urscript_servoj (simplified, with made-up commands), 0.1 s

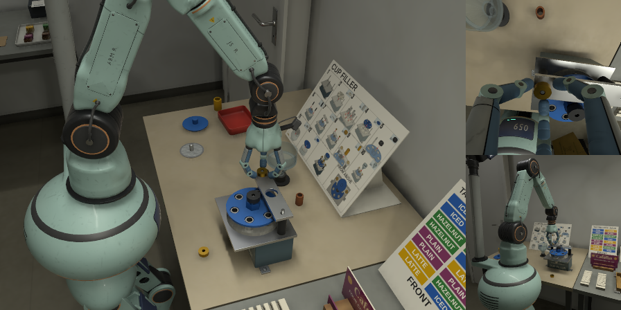R joints 11 14 126 2 34 99, 367 -74 982, 0 0 -100, -38 -92 0, 35, tips 0 -25 146, 22 13 147, -22 14 147. Torso joints 308. Base. Camera 51 -893 1727, 22 75 -62, 96 -29 -2
servoj([0.1997, 0.2435, 2.2023, 0.0382, 0.5997, 1.7321])
rq_move(192)
set_thumb([0.000, -0.025, 0.146])
set_index([0.022, 0.013, 0.147])
set_middle([-0.022, 0.014, 0.147])
set_torso([0.308])
set_base([0.000, 0.000, 0.0000])

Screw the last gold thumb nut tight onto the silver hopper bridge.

servoj([0.2038, 0.2344, 2.2000, 0.0385, 0.6110, 1.7277])
rq_move(191)
set_middle([-0.021, 0.014, 0.147])
set_base([0.000, 0.000, -0.0001])
